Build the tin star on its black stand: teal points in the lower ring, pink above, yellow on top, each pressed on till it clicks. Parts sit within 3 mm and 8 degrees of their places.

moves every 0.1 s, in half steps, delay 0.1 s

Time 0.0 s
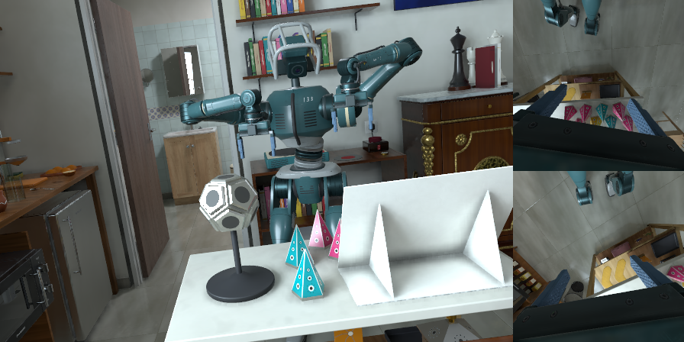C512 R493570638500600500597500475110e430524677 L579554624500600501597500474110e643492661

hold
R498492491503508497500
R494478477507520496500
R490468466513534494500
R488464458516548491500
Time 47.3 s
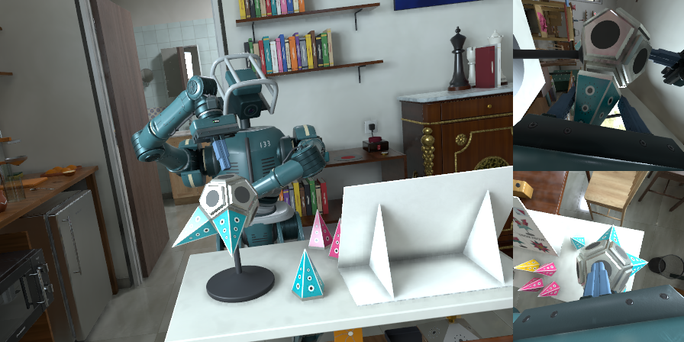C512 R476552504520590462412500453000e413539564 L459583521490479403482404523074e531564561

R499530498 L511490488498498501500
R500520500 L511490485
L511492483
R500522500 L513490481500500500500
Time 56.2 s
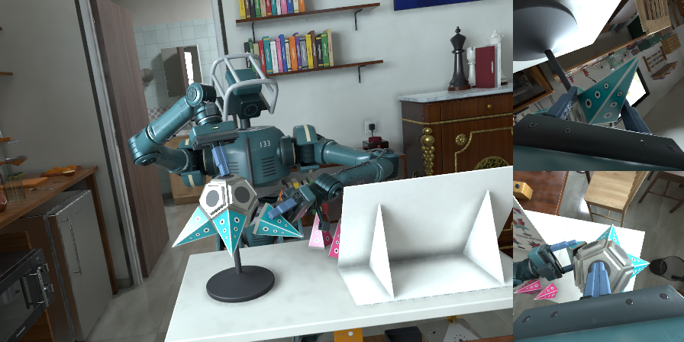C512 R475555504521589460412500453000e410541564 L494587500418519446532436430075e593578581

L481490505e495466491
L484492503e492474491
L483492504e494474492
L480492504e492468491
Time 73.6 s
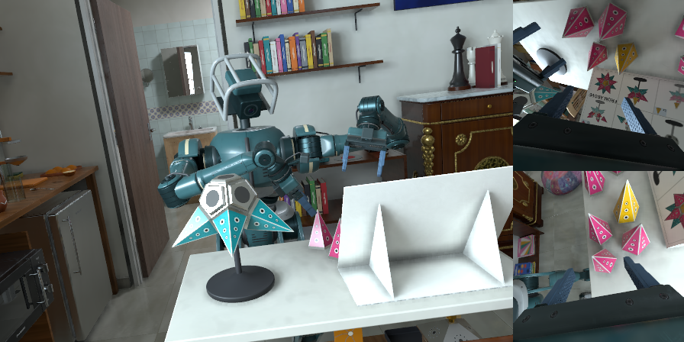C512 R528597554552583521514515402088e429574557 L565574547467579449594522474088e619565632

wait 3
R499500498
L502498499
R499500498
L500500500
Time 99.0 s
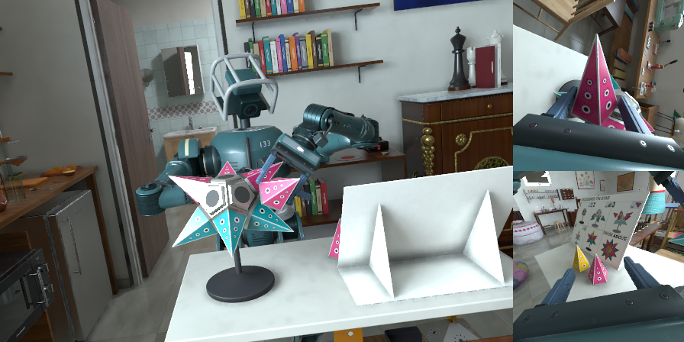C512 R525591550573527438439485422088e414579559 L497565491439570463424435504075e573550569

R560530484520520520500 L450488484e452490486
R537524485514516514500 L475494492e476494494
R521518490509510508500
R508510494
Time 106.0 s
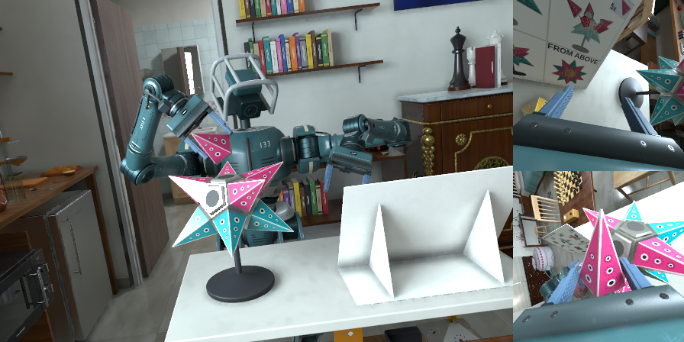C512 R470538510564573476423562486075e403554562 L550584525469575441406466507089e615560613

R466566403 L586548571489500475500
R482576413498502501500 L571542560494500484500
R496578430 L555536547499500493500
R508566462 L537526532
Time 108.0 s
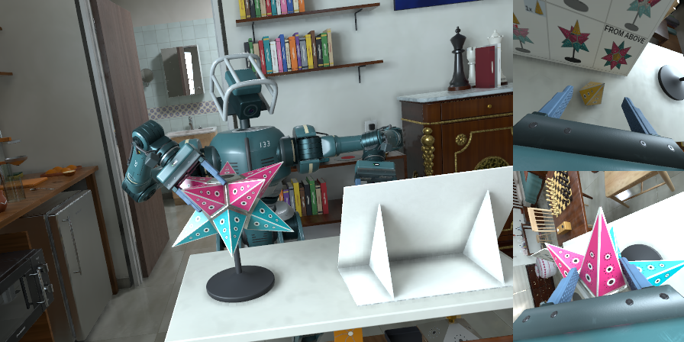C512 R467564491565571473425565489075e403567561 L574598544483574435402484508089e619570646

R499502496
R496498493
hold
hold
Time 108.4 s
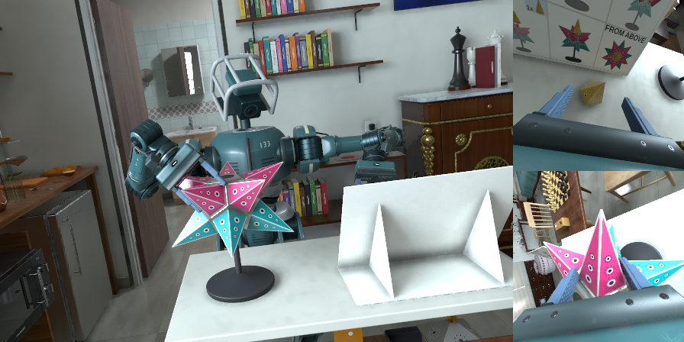C512 R467564491565572478425565489075e406565560 L575598545483574435402484508089e619570646

hold
R498498494497502500514 L498530488
L496562477
L494586468
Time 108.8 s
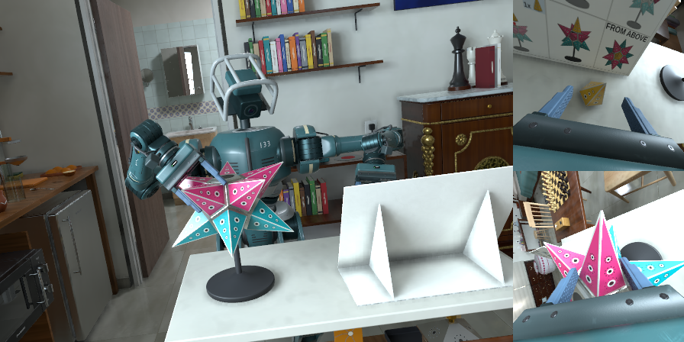C512 R467563490565572477425565489081e406565560 L574602543483574435402484508089e619570646

L493592467
L491586471
L494570477
L497548484
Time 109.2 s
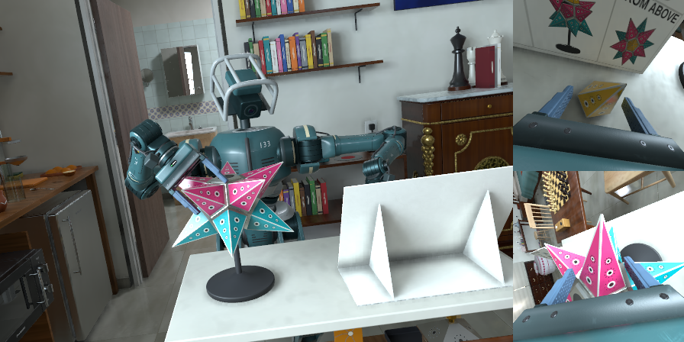C512 R467563490565572477425565489089e405565560 L572622536482574435402484508089e619569636

L498528491
L497512497
hold
L502500499
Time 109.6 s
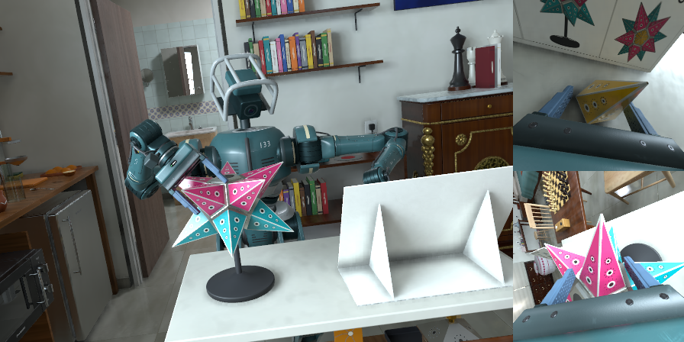C512 R467563490565572477425565489089e405565560 L572626534482574435402484508089e619570634

hold
L500500500500500500460
L498500501500500500460
L500500500500500500460
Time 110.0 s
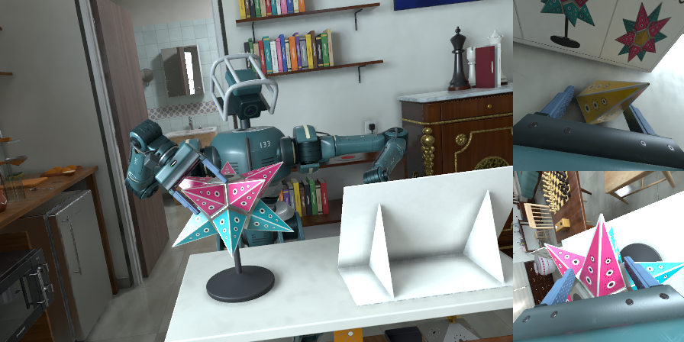C512 R467563490565572477425565489089e405565560 L572626534482574435402484508081e619570634

L500500500500500500460
L500500500500500500490
L500500500500500500490
R496498501 L500496500500500500490
R474486506501500502500 L496478501
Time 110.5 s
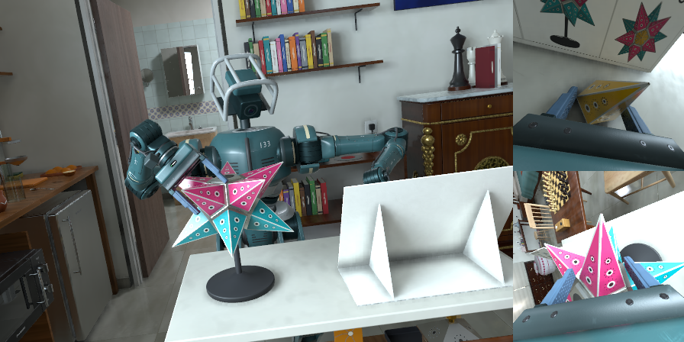C512 R467563490565572477425565489089e405565560 L572626534482574435402484508075e619570634

R449474517 L487452503
R420462533 L470424507
R401458547503500500500 L449406511
R390456553 L434398511
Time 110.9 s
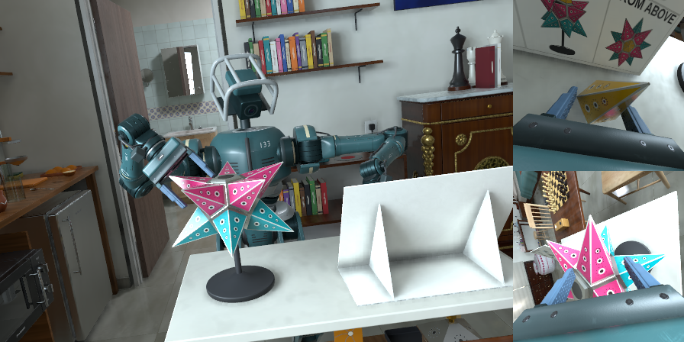C512 R456558494565573477424564489089e399564562 L569616535483574435402484508075e619569634

R395458552e462496517 L427398512e495474454
R411470543e445490531 L420402510e491462440
R435484531500500500500 L417404507
R462492517 L413408505500502500500
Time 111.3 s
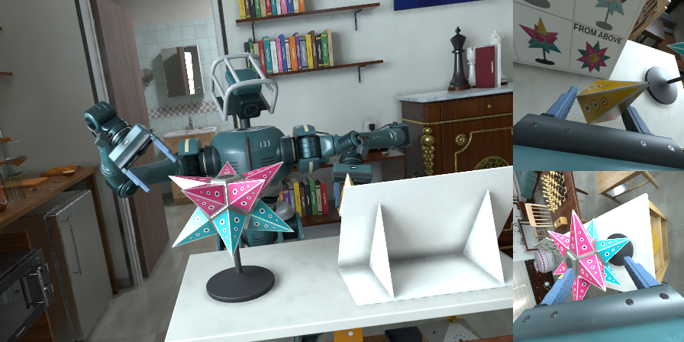C512 R433550506564573477424564490089e383562571 L552592539483574435402484508075e617561620

R491498505 L410408502
L408414496500504500500
R500500500 L403414493
L402418489498504501500e433426423
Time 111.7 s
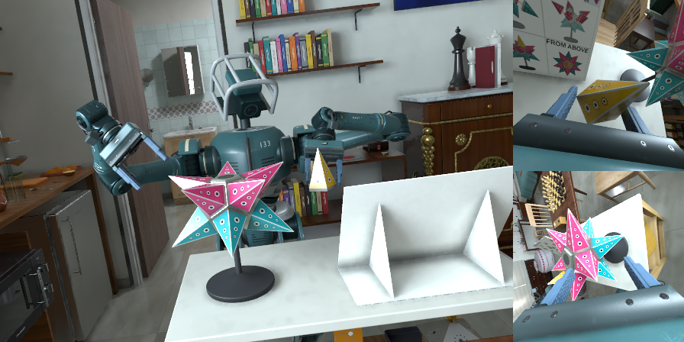C512 R430549507564573477424564490089e383562571 L535575539482574435402485510075e610552606

L399422483498506501500e426426434
L399428475500506500500
L396432467500506500500
L396440457498508501500
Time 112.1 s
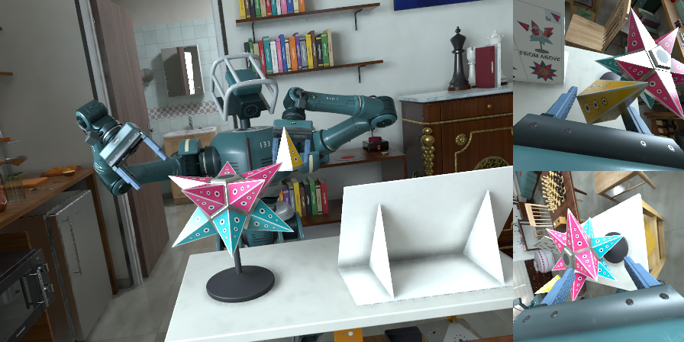C512 R430549507564573477424564490089e383562571 L510556535480574436402485513075e589533587

L397448446498508501500e405462452
L401464432498510501500e405474455
L406478419498510501500e405490455
L421498409498510501500e416508459
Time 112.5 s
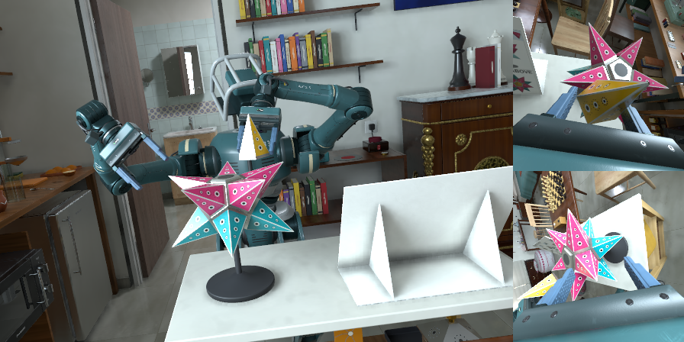C512 R430549507564573477424564490089e383562571 L490546525476575438403485519075e572527579

L437510406497510500500e425518464
L461520423496508501500e451522473
L481522446497506503500
L494514471498504501500
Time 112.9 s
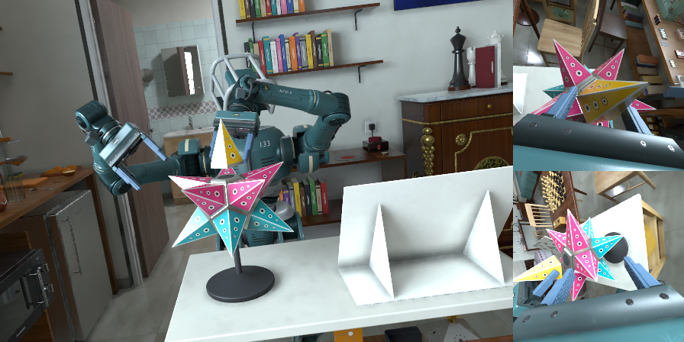C512 R430549507564573477424564490089e383562571 L475548508472574440405484526075e555530572

hold
hold
hold
hold
hold
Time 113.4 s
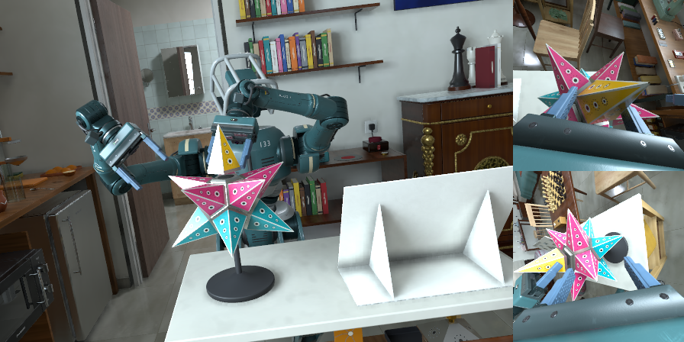C512 R430549507564573477424564490089e383562571 L474550504470574440405484527075e554532570

L503510500
L503518500500502500500
L502520499
L500520500
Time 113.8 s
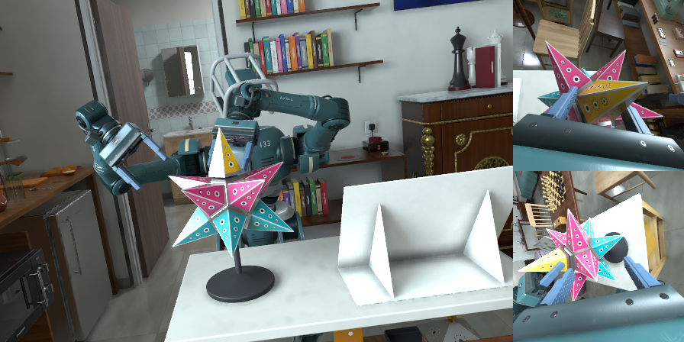C512 R430549507564573477424564490089e383562571 L474552504470574440405484528075e555533570

L498520501
L500520500
L500522500
L500528500
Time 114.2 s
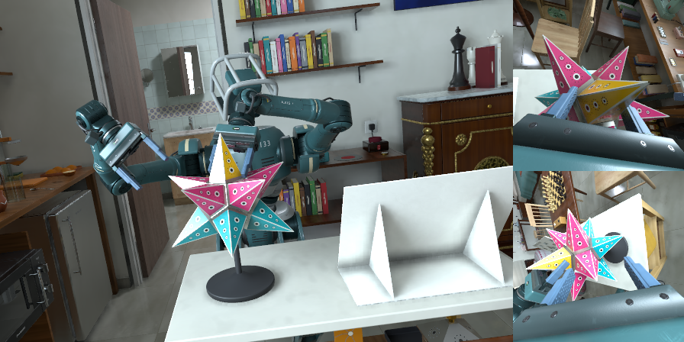C512 R430549507564573477424564490089e383562571 L474555504469573439405484528075e557535569

L500530500
L500526500
L502510499
L502494499
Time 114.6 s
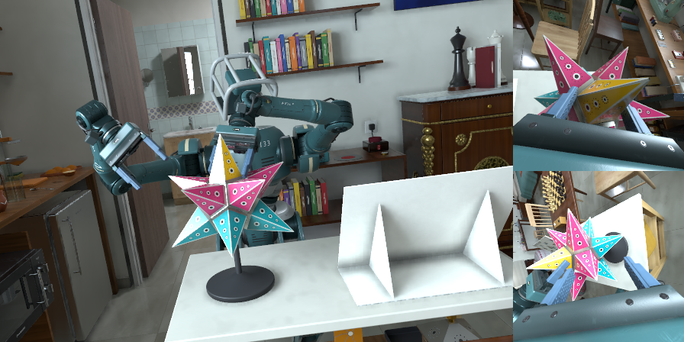C512 R430549507564573477424564490089e383562571 L474555504469572438405484528075e557535569

L502490499
hold
hold
hold
L503490500497500500514
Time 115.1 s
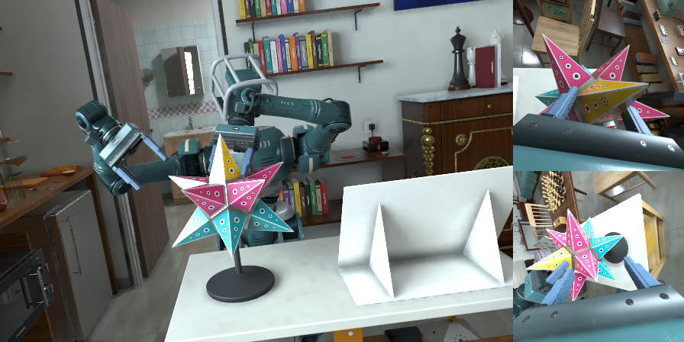C512 R430549507564573478424564490089e383562571 L474555504470575441405484528075e556535569

hold
hold
hold
L498498501
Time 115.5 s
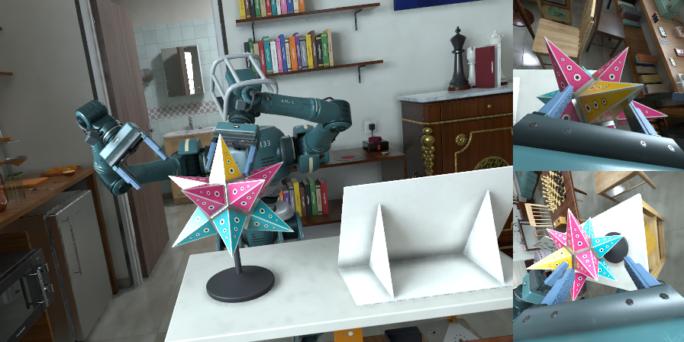C512 R430549507564573477424564490089e383562571 L474554504470574440405484528089e556534569

L506482513
L517464530
L544458552e549474527
L569462567501500502500e576480538
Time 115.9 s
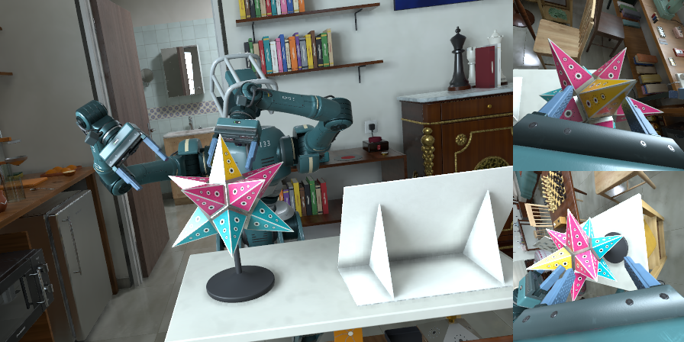C512 R430549507564573478424564490089e383562571 L476550507470574440405484528089e558532571

L592468569505502503500e593496542
L602476563507506505500e598512546
L607480556e598518551
L612482552e589520556
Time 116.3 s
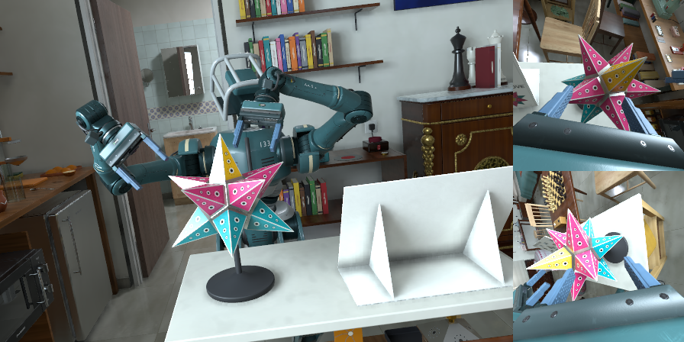C512 R430549507564573478424564490089e383562571 L495543521467574442406482530089e577531580

L611484551499498498500e583520561
L606488549497496497500
L586494543499496496500
L561500532499496496500
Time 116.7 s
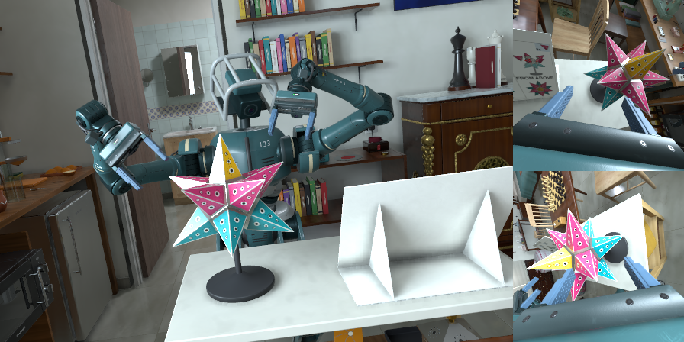C512 R430549507564573478424564490089e383562571 L521539533468573440406483529089e598537595

L531500516
L511500504
L502500499502500499500
hold
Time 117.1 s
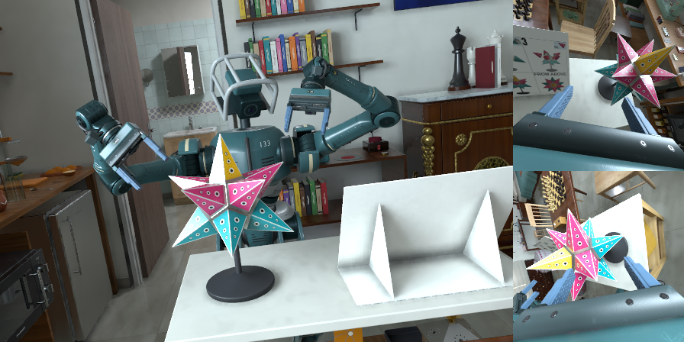C512 R430549507564573477424564490089e383562571 L527539536470573439405485528089e601538597

hold
hold
hold
hold
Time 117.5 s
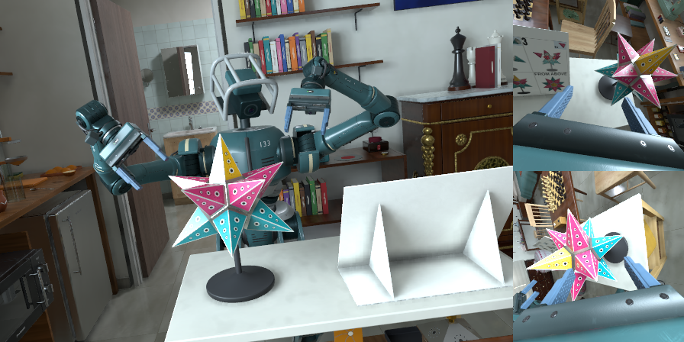C512 R430549507564573477424564490089e383562571 L527539536470574439405485528089e601538597

hold
hold
hold
hold
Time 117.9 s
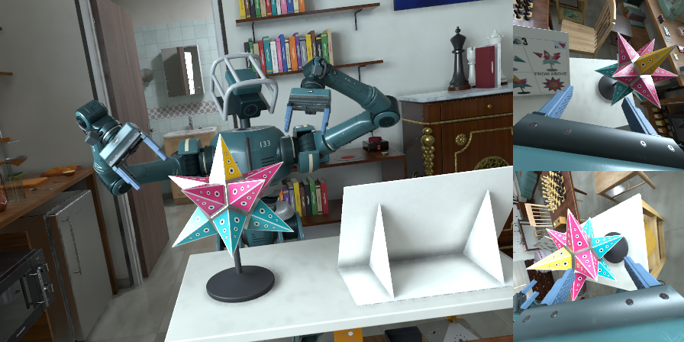C512 R430549507564573477424564490089e383562571 L527539536470574439405485528089e601538597

done
